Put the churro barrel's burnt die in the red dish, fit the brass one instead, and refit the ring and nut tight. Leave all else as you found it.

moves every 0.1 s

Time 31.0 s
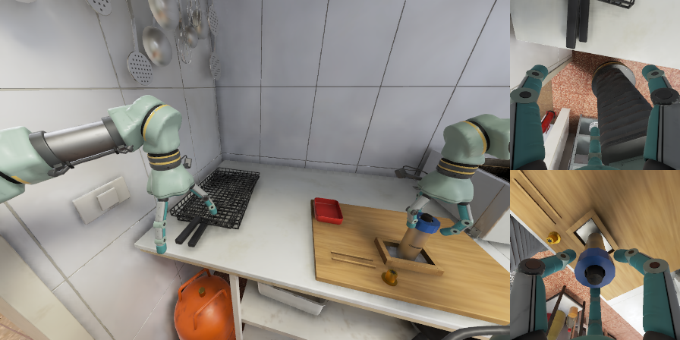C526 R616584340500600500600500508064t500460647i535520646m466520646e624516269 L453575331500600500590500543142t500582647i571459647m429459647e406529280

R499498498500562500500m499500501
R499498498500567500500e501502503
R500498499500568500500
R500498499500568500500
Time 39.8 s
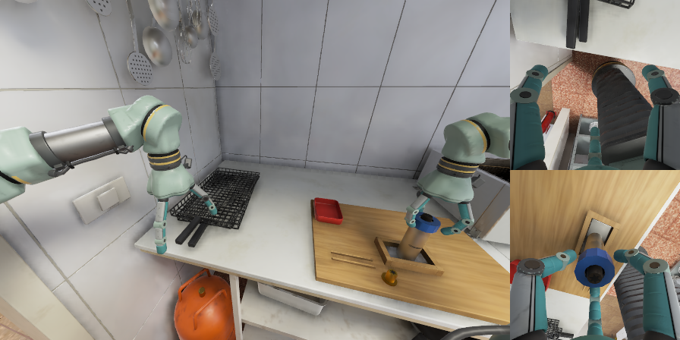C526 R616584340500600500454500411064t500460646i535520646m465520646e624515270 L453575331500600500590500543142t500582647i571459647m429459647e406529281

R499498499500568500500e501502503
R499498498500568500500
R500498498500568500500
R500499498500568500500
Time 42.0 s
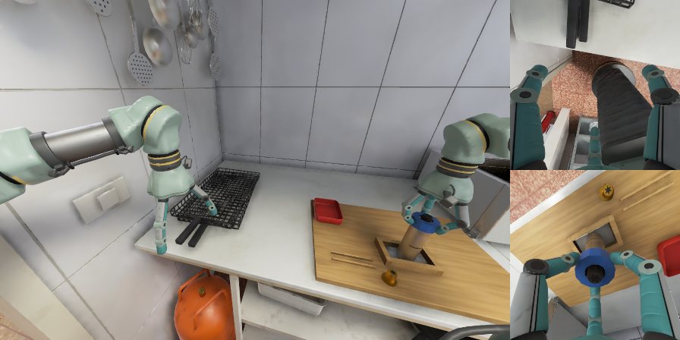C526 R616584340500600500465500594049t500467646i528517646m472517646e623514270 L453576331500600500590500543142t500582647i571459647m429459647e406529281

R500499499500449500500
R500499499500436500500
R500499498500433500500
R500499498500432500500
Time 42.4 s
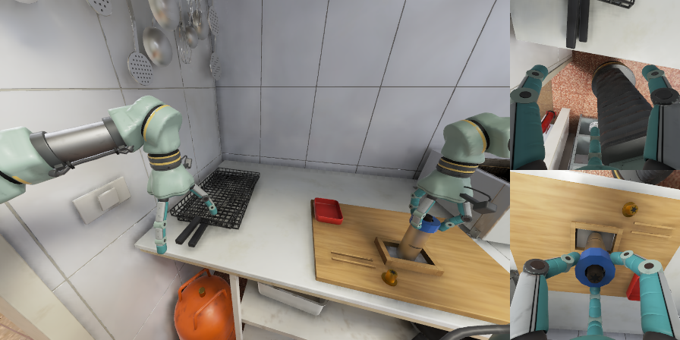C526 R617584340500600500414500551049t500468646i528517646m472517646e624514270 L453575331500600500590500543142t500582647i571459647m429459647e406529281

R500499498500432500500
R500499499500431500500e502504503
R499499499500431500500
R499499499500432500500m532482482
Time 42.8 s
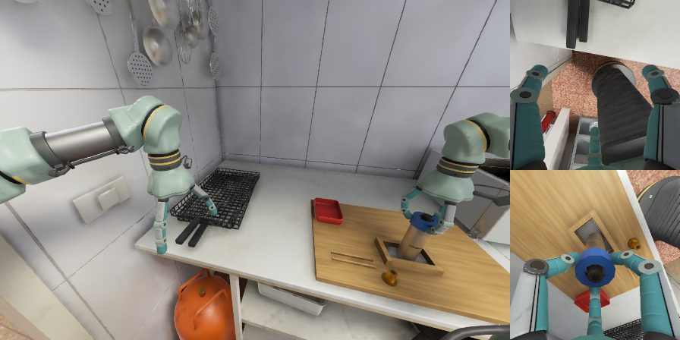C526 R617584340500600500404500471049t500468646i528517646m472517646e624515270 L453576331500600500590500543142t500582647i571459647m429459647e406529281

R499499498500432500500
R500499498500432500500
R500499498500431500500
R500499498500432500500e501504503
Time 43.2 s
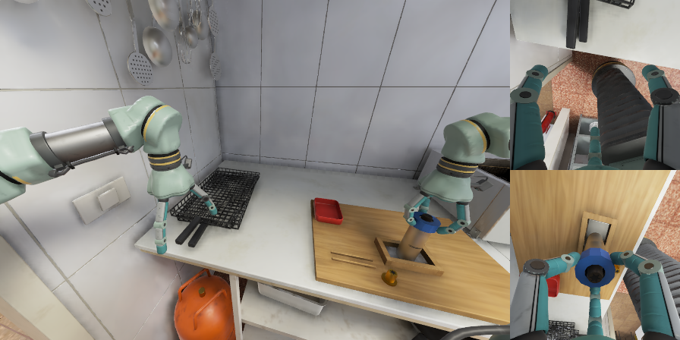C526 R616584340500600500457500410049t500467646i528517646m472517646e624515269 L453576331500600500590500543142t500582647i571459647m429459647e406529281

R500499498500432500500
R500499498500432500500
R500499498500431500500m533483483
R500499499500431500500
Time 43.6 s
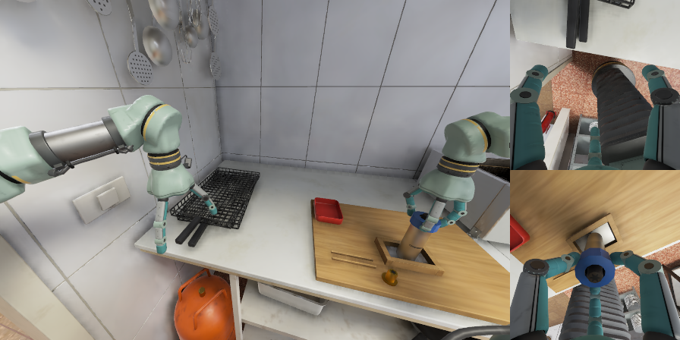C526 R616583340500600500538500408049t500467646i528517646m472517646e624515269 L453575331500600500590500543142t500582647i571459647m429459647e406529280

R500499498500432500500
R500499498500432500500
R500498498500432500500e501503503
R500498499500431500500
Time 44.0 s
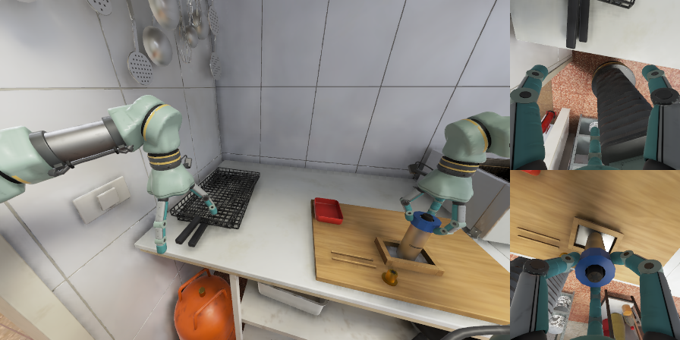C526 R617583339500600500594500466049t500467646i528517646m472517646e624515269 L453575331500600500590500543142t500582647i571459647m429459647e406529281

R499497499500434500500
R499497499500449500500
R499496498500467500500
R500493498500484500500
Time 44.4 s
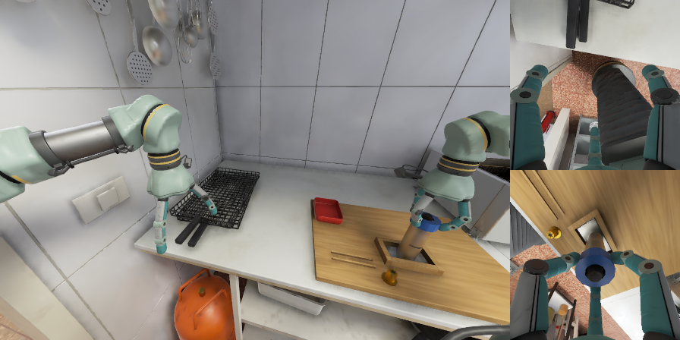C526 R616583340500600500595500531049t500467646i528516646m472517646e624515270 L453575331500600500590500543142t500582647i571459647m429459647e406529280

R500490498
R500489499
R499490499
hold
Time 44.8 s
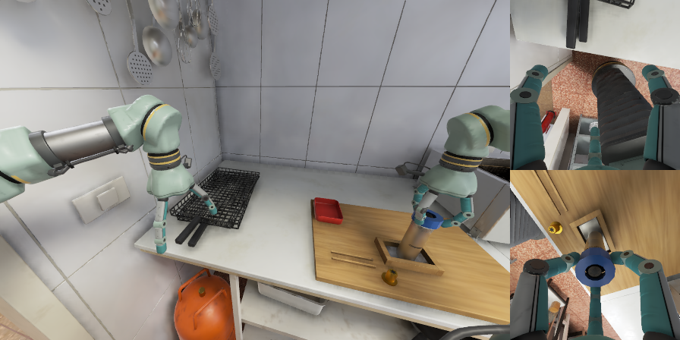C526 R616580340500600500593500536049t500467646i528516646m472517646e623513269 L453575331500600500590500543142t500582647i571459647m429459647e406529280

hold
hold
R500498498
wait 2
Ri468483482
R499494499
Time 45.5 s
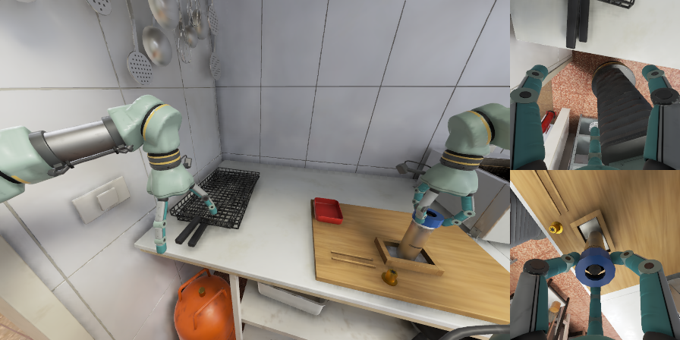C526 R616579339500600500593500536049t500468646i528517646m472517646e623513269 L453575331500600500590500543142t500582647i571459647m429459647e406529280

R499486499
R501479507501501500500
R505476521501502500500
R510480538501504499500
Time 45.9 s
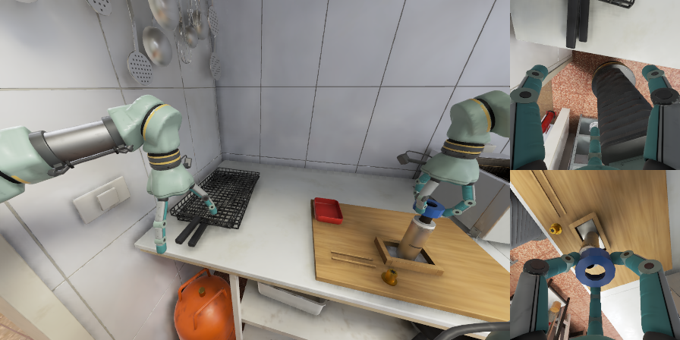C526 R618572344500600500594500535049t500468646i528517646m472517646e621511272 L453575331500600500590500543142t500582647i571459647m429459647e406529281

R513488551500506500500
R514501556500508500500
R514514555500509500500
R512529545501510500500
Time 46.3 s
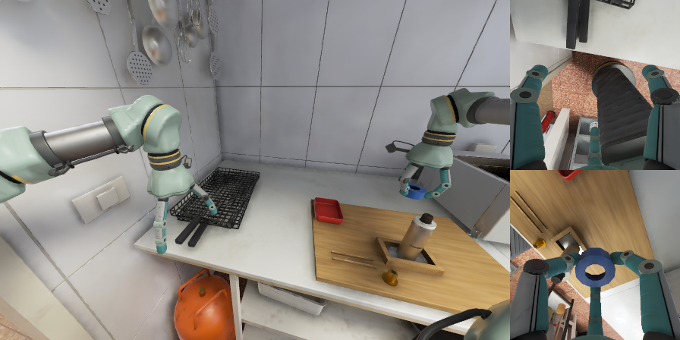C526 R622573361500600500596500527049t500468646i528517646m472517646e615513291 L453575331500600500590500543142t500582647i571459647m429459647e406529280

R509543532501511500500
R505554518501510500500
R502559507501509499500
R500560501501507499500e515537506
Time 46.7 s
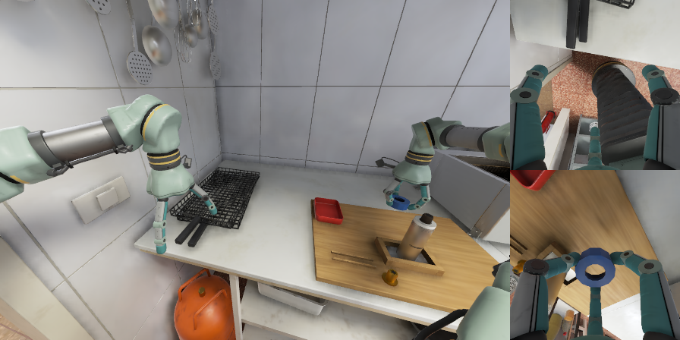C526 R624593371500600500599500513049t500468646i528517646m472517646e615524301 L453575331500600500590500543142t500582647i571459647m429459647e406528280

R499559499
R499553498501502500500
R499544498
R500531498
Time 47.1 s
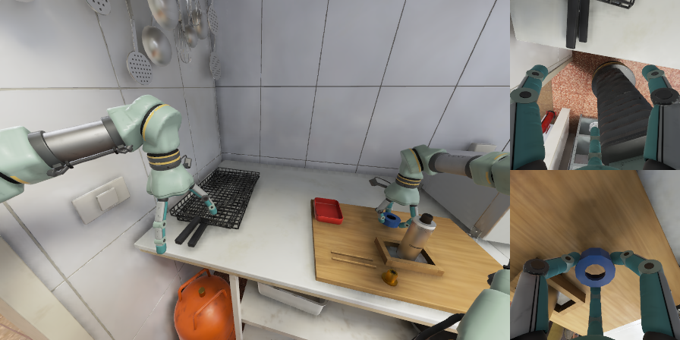C526 R624611371500600500599500511049t500468646i528517646m472517646e620535302 L453575331500600500590500543142t500582647i571459647m429459647e406529280

R499519498
R499510498t500513496i482491493m517490493
R499504498t500501500i499500500m501500500
Rt500499500i501501500m499501500
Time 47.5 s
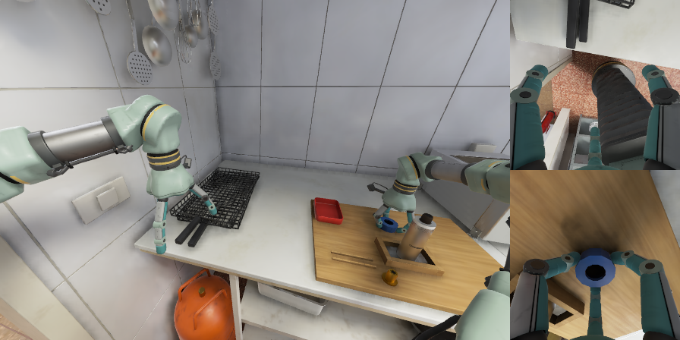C526 R624616371500600500599500511052t500467646i529518646m471518646e620539302 L453575331500600500590500543142t500582647i571459647m429459647e406529280

R500499497t500497500i502501500m498501500
Rt500496500i502501500m498501500
Rt500493500i505502500m494503500
Ri505502500
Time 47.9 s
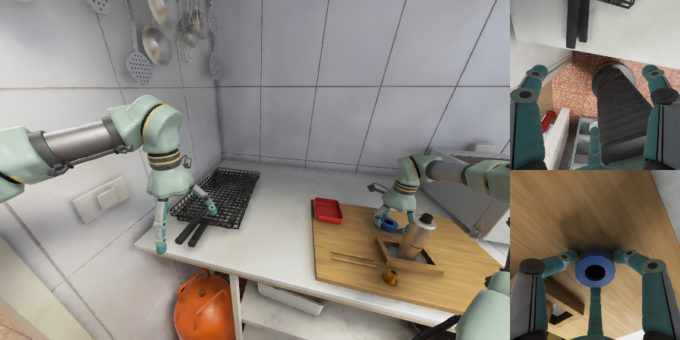C526 R624617371500600500599500511062t500461646i533520646m467520646e621539302 L453575331500600500590500543142t500582647i571459647m429459647e406529280

R499498498
Rm498500500
hold
R500493498
R500485497
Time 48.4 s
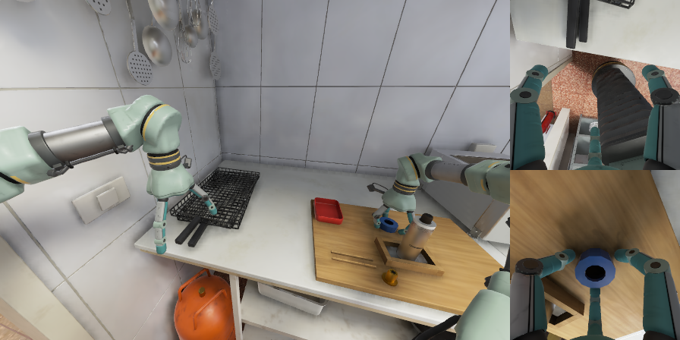C526 R624617371500600500599500511067t500459646i536521646m464521646e621539302 L453575331500600500590500543142t500582647i571459647m429459647e406529280

R499472497500501500500t500504500i496498500m504498500
R499457497
R499445497500502500500m504498500
R499437497500503500500t500502500i496498499m504497499
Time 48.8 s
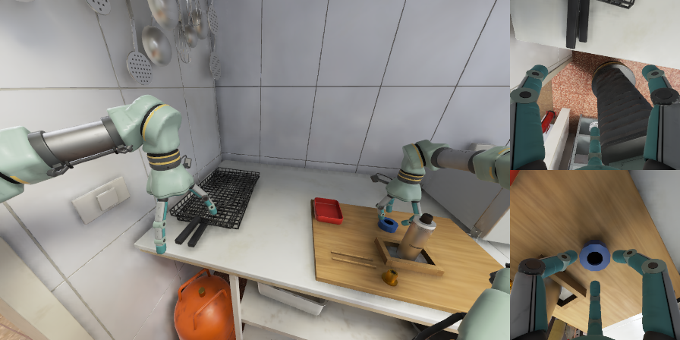C526 R624604371500600500600500510060t500462646i532519646m467519646e619531301 L453575331500600500590500543142t500582647i571459647m429459647e406529280

R498435495500505500500t500510498i486492496m514492496
R498434493500507500500t500502500i497498500m503498500
R495438483500508500500t500498501i504502501m496502501
R492445470500508500500i507504502m493504502
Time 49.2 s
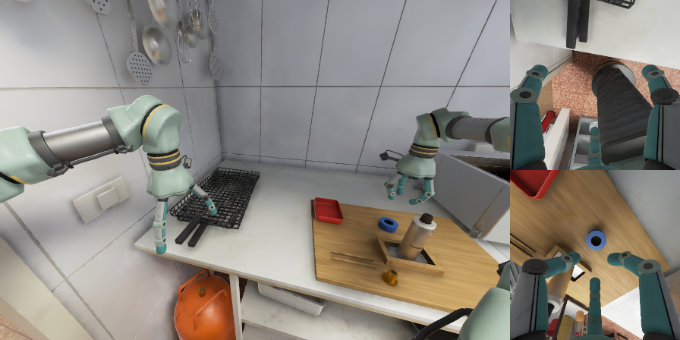C526 R624582369500600500600500502049t500466646i527516645m473516646e614519298 L453575331500600500590500543142t500582647i571459647m429459647e406529280

R488458456500507500500t500498501
R486474445500506500500e514482450
R486487442500505500500
R487495447
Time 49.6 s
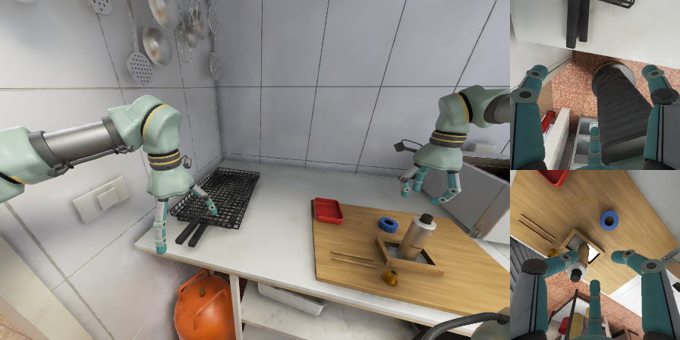C526 R620571352500600501600500494056t500463647i531518646m469518646e618511281 L453575331500600500590500543142t500582647i571459647m429459647e406529280

R490498458499502500500
R492499471
R494498482
R496498490
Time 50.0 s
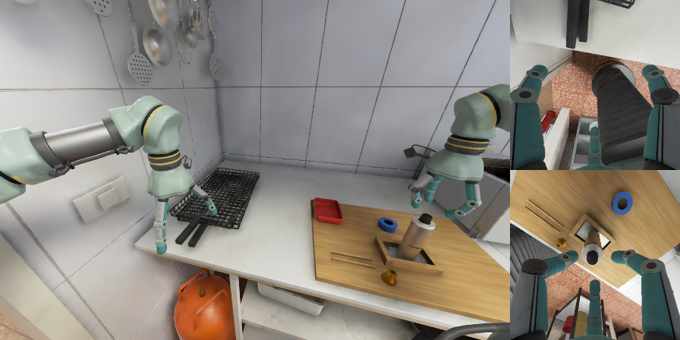C526 R617571341501600501600500492056t500463647i531518646m469518646e620509270 L453576331500600500590500543142t500582647i571459647m429459647e406529281

R498498494
hold
hold
hold
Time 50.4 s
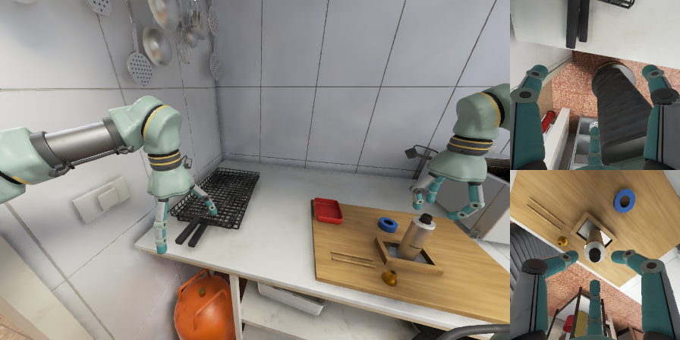C526 R616570340500600500600500492056t500463647i531518646m469518646e620509269 L453576331500600500590500543142t500582647i571459647m429459647e406529281

R500507498
R500516498
R500526498
R499529499t500504500i497498500m503498500
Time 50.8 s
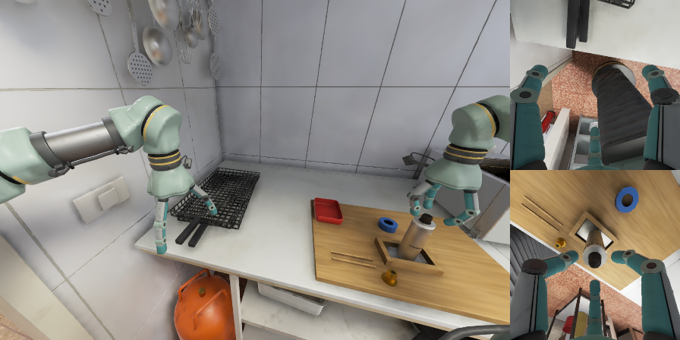C526 R617577339500600500600500492056t500464647i531518646m469518646e622512269 L453576331500600500590500543142t500582647i571459647m429459647e406529281

R499525499t500512500i490494500m510494500
R499517498
R500507498t500503499i496498499m504498499
Rt500506497i492495497m508496497
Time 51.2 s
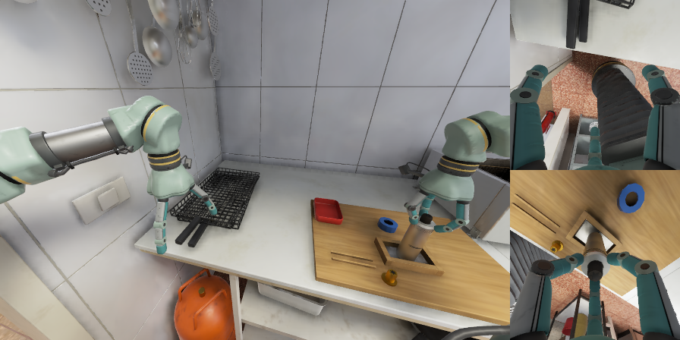C526 R616583339500600500600500492040t500473647i525514647m476514647e624515269 L453575331500600500590500543142t500582647i571459647m429459647e406529280

Rt500507497i491495496
Ri491495497m508496497
Rt500507498i490494496m509495497
R499499499t500508497i488493495m511495496
Rt500509497
R499495499
R500489498i488492495m511495496
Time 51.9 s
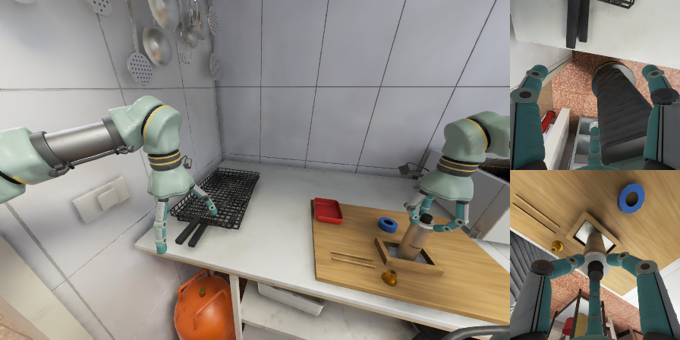C526 R616583340500600500600500492037t500474646i524514646m477513646e624515269 L453576331500600500590500543142t500582647i571459647m429459647e406529281

R496479498
R489468498
R473468499500501500500
R453477499500503501500
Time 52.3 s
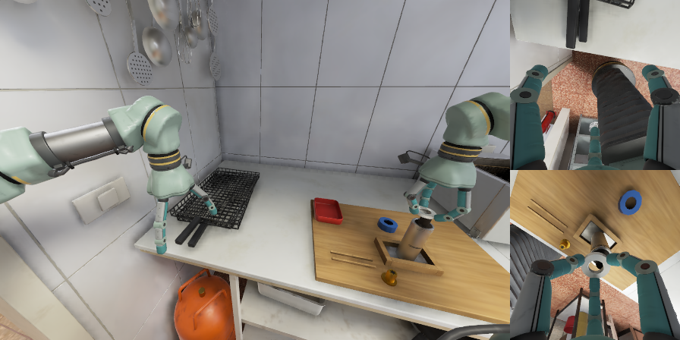C526 R611573340500600500600500492037t500474646i524514646m477513646e621510269 L453575331500600500590500543142t500582647i571459647m429459647e406529281

R438489499500504501500e493495515
R432496499500505500500e493498520
R431499499500506500500
R431499499500506500500
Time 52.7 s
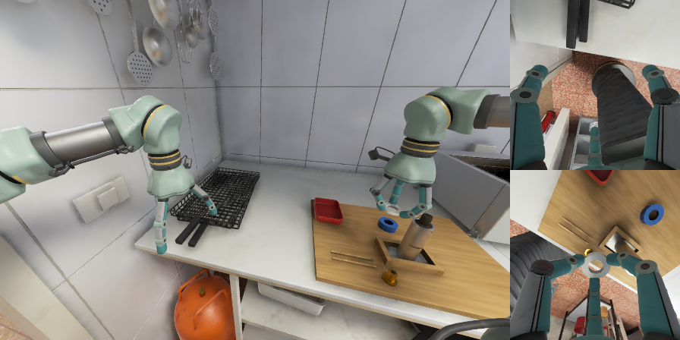C526 R587572340501600500599499485037t500474646i524514646m477513646e618508275 L453575331500600500590500543142t500582647i571459647m429459647e406529280

R433506499500506501500m512496496
R439519499501506501500
R451536498501506501500
R467550499500505501500
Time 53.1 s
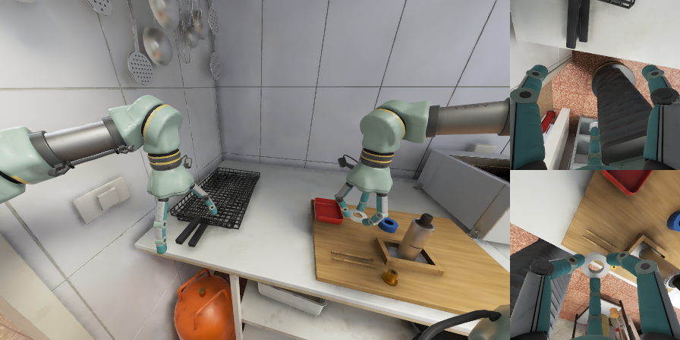C526 R567580340501600500598499478037t500474646i524514646m477513646e613508286 L454575331500600500590500543142t500582647i571459647m429459647e406529281

R482554499500504502500
R492550499
R497537498
R499524497
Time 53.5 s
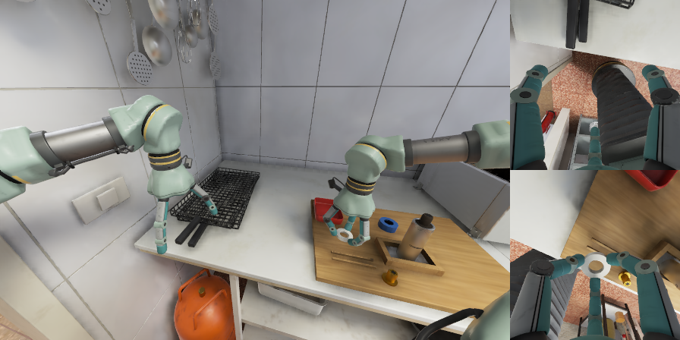C526 R564597340500600500597500476037t500474646i524514646m477513646e614516294 L454575331500600500590500543142t500582647i571459647m429459647e406529280

R500513498
hold
R500501499
hold
hold
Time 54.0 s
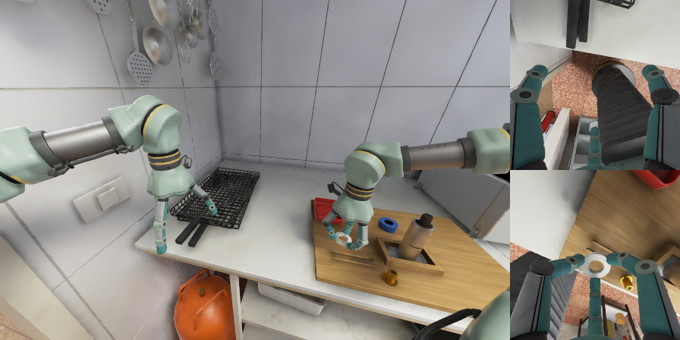C526 R564599340500600500597500476037t500474646i524514646m477513646e615518296 L453575331500600500590500543142t500582647i571459647m429459647e406529280

hold
hold
R499505497
R499512497500500499500
R499524497
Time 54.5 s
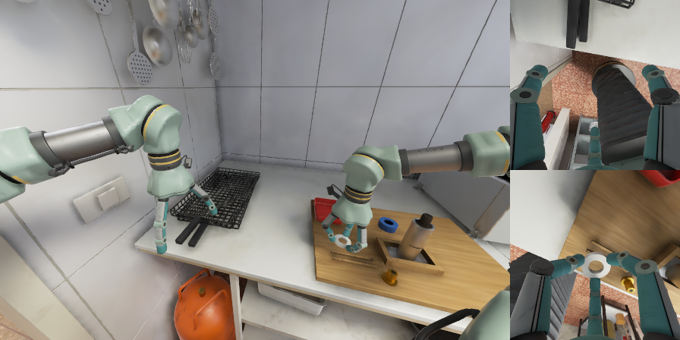C526 R564602340500600500597500476037t500474646i524514646m477513646e615519297 L453575331500600500590500543142t500582647i571459647m429459647e406529280

R499530498
R499531498
R500526498
R500518498
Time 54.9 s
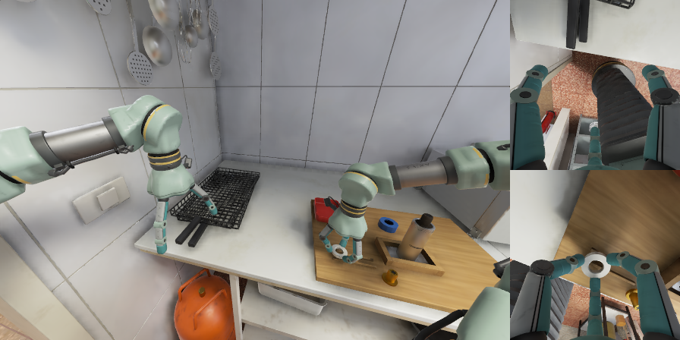C526 R564613339500600500597499476037t500474646i524514646m477513646e615524301 L454575331500600500590500543142t500582647i571459647m429459647e406529280

R500511498t500506498i490495496m508496497
R500506498t500502499i497498499m503499499
Rt500499500i501500500m499500500
Rt500498500i502501500m498501500
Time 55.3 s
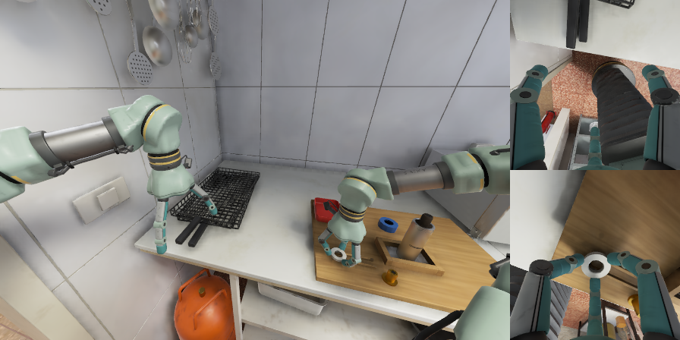C526 R564616339500600500597500476041t500472646i526515646m476514646e616526302 L453575331500600500590500543142t500582647i571459647m429459647e406529280

Rt500497500i502501500m497502500
Rt500496500i503502500m497502500
Rt500493500i505503500m494504500
hold
Rt500496501m496502501
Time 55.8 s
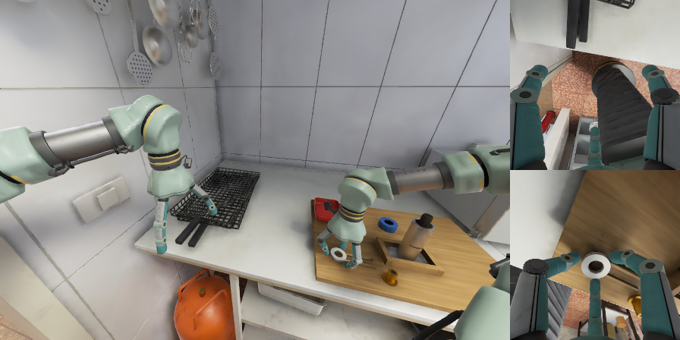C526 R564616339500600500597500476053t500466646i530517646m471517646e616526302 L453575331500600500590500543142t500582647i571459647m429459647e406529280

R499492498
R499484498t500501500i498499500m501499500
R499469499t500505500i491495500m504497500
R500456499t500505500m504497500
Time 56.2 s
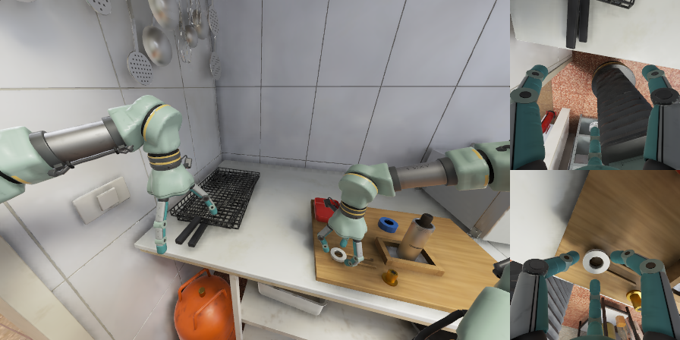C526 R564611339500600500597500476052t500466646i529516646m470517647e615523300 L453575331500600500590500543142t500582647i571459647m429459647e406529280

R500445499501501500500t500505500i496498500m504498500
R500439498500503500500t500505500i497499500m504498500
R502436497500504500500t500505500m504498500
R506436498500504500500t500502499i497498499m503498499
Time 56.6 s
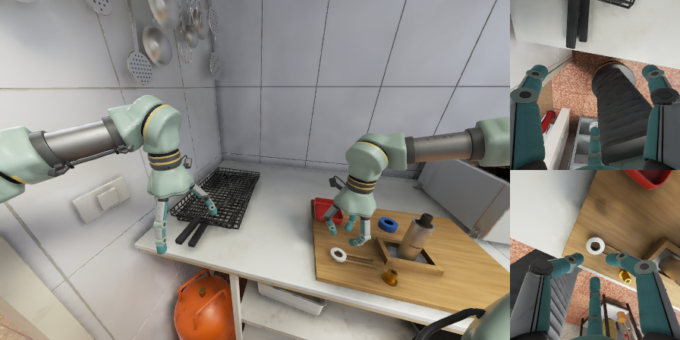C526 R564591339500600500596500473039t500473647i523513646m475514647e614513293 L453575331500600500590500543142t500582647i571459647m429459647e406529280

R517441498500505500500t500501500i499500500m501499500
R529448498500505500500t500502499i498499499m503499499
R544462498500506500500t500506499i494496498m507496498
R554476498500506500500t500500501i501500501m501500501
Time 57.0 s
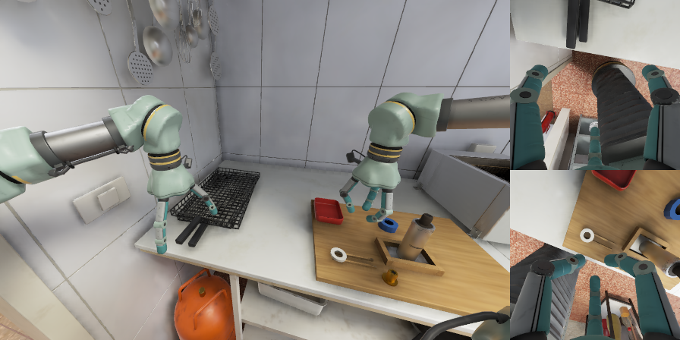C526 R573573339500600501595500467032t500476646i520512645m479512646e614506281 L454575331500600500590500543142t500582647i571459647m429459647e406529281

R561488498499506499500t500498501m499501501
R563493499499505499500
R563495499500505499500
R561495499500504499500
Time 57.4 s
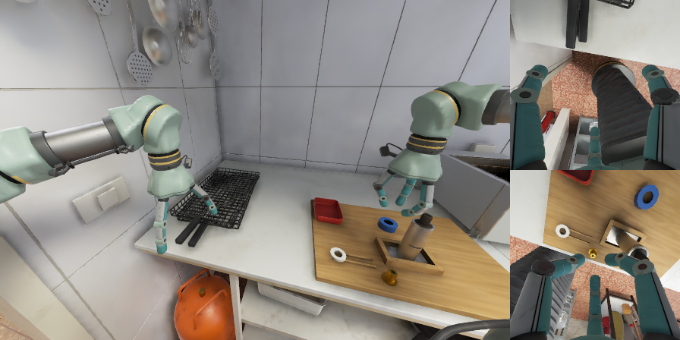C526 R595570339499600500592501461035t500474647i522513647m478513646e618507272 L453575331500600500590500543142t500582647i571459647m429459647e406529281

R555495498
R547495498
R534496498
R523497498
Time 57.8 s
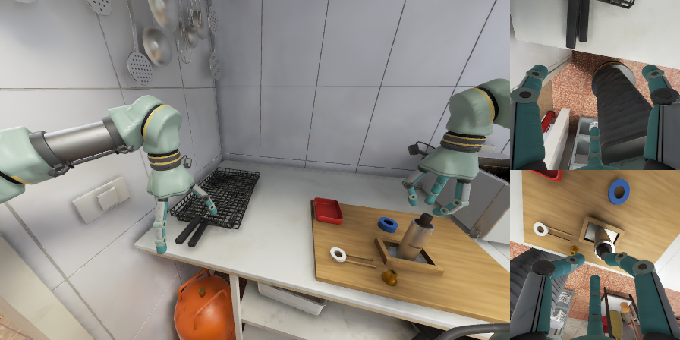C526 R612568339500600500591500459036t500474647i522513647m478513647e619508269 L453575331500600500590500543142t500582647i571459647m429459647e406529281

R513498499
R507498499
hold
hold
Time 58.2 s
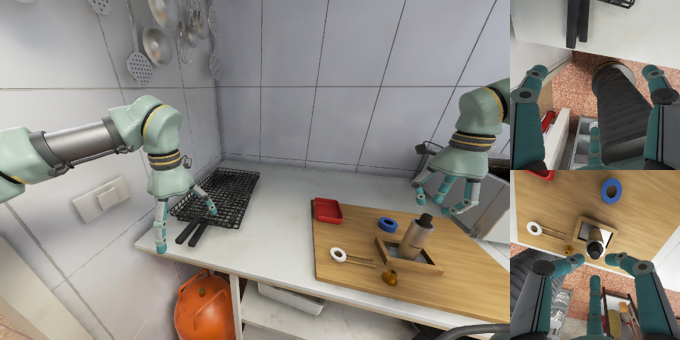C526 R616568339500600500591500459036t500474647i522513647m478513647e619508268 L453575331500600500590500543142t500582647i571459647m429459647e406529280

hold
R499507498
R499516499
R500526499
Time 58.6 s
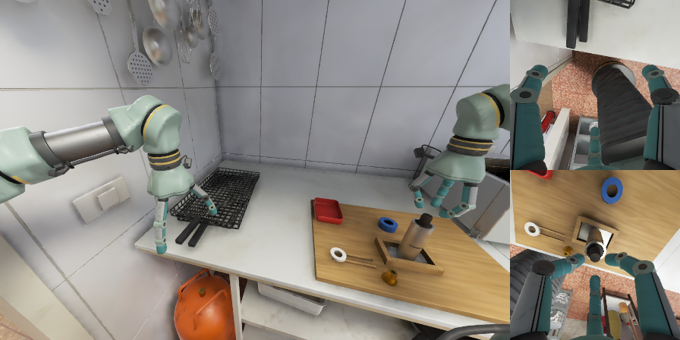C526 R616572339500600500591500459036t500474647i522513647m478513647e620509269 L453575331500600500590500543142t500582647i571459647m429459647e406529281

R500528499t500504500i496498500m503498500e512519504
R500524499t500512500i490495500m509494500
R499516499t500504499i495497498m505497498
R499508498t500502500i498499500m502499500
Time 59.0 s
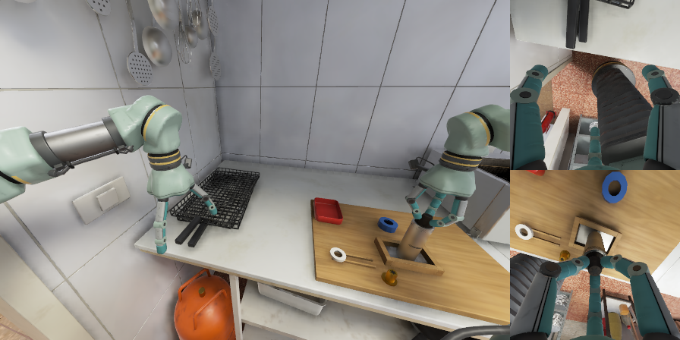C526 R616580340500600500591500459021t500482647i516509647m484509646e623514269 L453575331500600500590500543142t500582647i571459647m429459647e406529280

R499502498t500501500i499499500m501500500
Rt500507498i492496497m507496498
Rt500512495i486492493m513492493
Rt500509496i489493494m511494495
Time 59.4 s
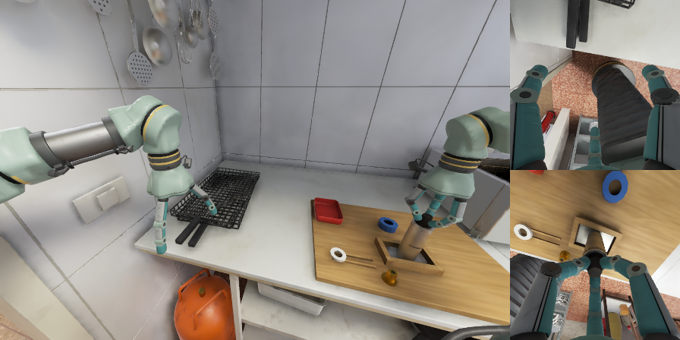C526 R616581340500600500591500459017t500483646i514508646m486508645e624515269 L453575331500600500590500543142t500582647i571459647m429459647e406529280

R500497499
R500491498
R498485500
R491478509t500509496i489493494m510494494
